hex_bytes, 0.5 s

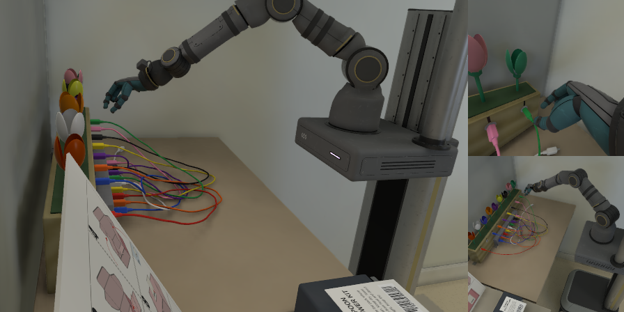R -310 276 1103, -45 80 -40, -73 -8 68, 10, tips 12 24 104, 15 55 105, 5 37 59. Base. Camera 413, 3 33 94, 100 -10 0

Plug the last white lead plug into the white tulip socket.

66283A7EA9FB4D6440E0A8008008008008008008007FC812800800800
